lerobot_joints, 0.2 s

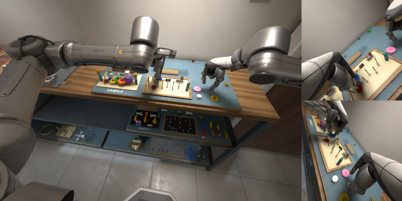R joints 71 72 -62 131 68 -62 46, 589 -169 947, 0 0 -100, 82 57 0, 16, tips 15 29 134, 16 73 136, 7 47 80, -11 44 71. L joints 79 49 -66 126 56 -88 82, 605 53 959, 0 0 -100, -98 18 0, 0, tips 17 -39 134, 18 -61 135, 7 -49 68, -12 -47 60. Torso joints 598. Base. Camera 134 12 1296, 67 11 -74, 16 -99 0
{"right_j1.pos": 70.9, "right_j2.pos": 71.6, "right_j3.pos": -62.1, "right_j4.pos": 130.7, "right_j5.pos": 68.4, "right_j6.pos": -62.0, "right_j7.pos": 46.2, "right_grip.pos": 15, "right_thumb_x.pos": 14.9, "right_thumb_y.pos": 28.6, "right_thumb_z.pos": 134.3, "right_index_x.pos": 16.3, "right_index_y.pos": 73.5, "right_index_z.pos": 135.7, "right_middle_x.pos": 7.1, "right_middle_y.pos": 47.2, "right_middle_z.pos": 79.7, "right_ring_x.pos": -10.6, "right_ring_y.pos": 43.6, "right_ring_z.pos": 71.5, "left_j1.pos": 79.1, "left_j2.pos": 49.3, "left_j3.pos": -65.8, "left_j4.pos": 126.3, "left_j5.pos": 55.6, "left_j6.pos": -87.8, "left_j7.pos": 82.2, "left_grip.pos": 0, "left_thumb_x.pos": 16.6, "left_thumb_y.pos": -38.6, "left_thumb_z.pos": 133.7, "left_index_x.pos": 17.6, "left_index_y.pos": -60.7, "left_index_z.pos": 135.5, "left_middle_x.pos": 7.3, "left_middle_y.pos": -48.9, "left_middle_z.pos": 67.8, "left_ring_x.pos": -11.5, "left_ring_y.pos": -46.8, "left_ring_z.pos": 60.1, "t1.pos": 598.5, "forward.pos": 0.0, "left.pos": 0.0, "turn_left.pos": 0.0}

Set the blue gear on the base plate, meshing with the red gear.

{"right_j1.pos": 70.0, "right_j2.pos": 73.6, "right_j3.pos": -61.7, "right_j4.pos": 131.1, "right_j5.pos": 69.3, "right_j6.pos": -61.0, "right_j7.pos": 44.8, "right_grip.pos": 11, "right_thumb_x.pos": 15.8, "right_thumb_y.pos": 30.5, "right_thumb_z.pos": 134.2, "right_index_x.pos": 16.3, "right_index_y.pos": 69.5, "right_index_z.pos": 134.7, "right_middle_x.pos": 7.0, "right_middle_y.pos": 47.2, "right_middle_z.pos": 79.7, "right_ring_x.pos": -10.6, "right_ring_y.pos": 43.6, "right_ring_z.pos": 71.6, "left_j1.pos": 79.1, "left_j2.pos": 49.3, "left_j3.pos": -65.8, "left_j4.pos": 126.3, "left_j5.pos": 55.6, "left_j6.pos": -87.8, "left_j7.pos": 82.2, "left_grip.pos": 0, "left_thumb_x.pos": 17.3, "left_thumb_y.pos": -49.6, "left_thumb_z.pos": 130.4, "left_index_x.pos": 19.4, "left_index_y.pos": -48.9, "left_index_z.pos": 131.3, "left_middle_x.pos": 7.3, "left_middle_y.pos": -48.3, "left_middle_z.pos": 68.0, "left_ring_x.pos": -11.1, "left_ring_y.pos": -46.2, "left_ring_z.pos": 60.2, "t1.pos": 598.5, "forward.pos": 0.1, "left.pos": -0.1, "turn_left.pos": 0.0}
